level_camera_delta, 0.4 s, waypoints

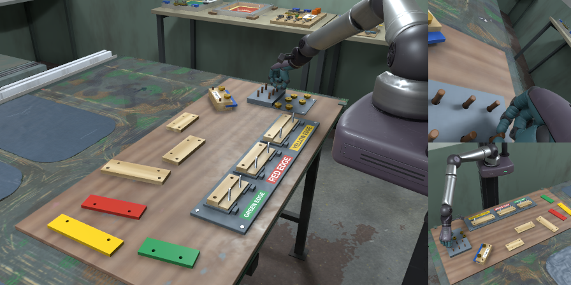R 251 573 1423, -4 100 5, -55 -6 83, 0, tips 18 35 105, 19 55 107, 6 43 73, -10 40 65, -21 39 59. Base. Camera 602, 1 50 87, 100 -1 0

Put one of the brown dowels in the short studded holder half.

R499478499500500500501t500506498i501495498m500500496r500500496l501500497 B500500500
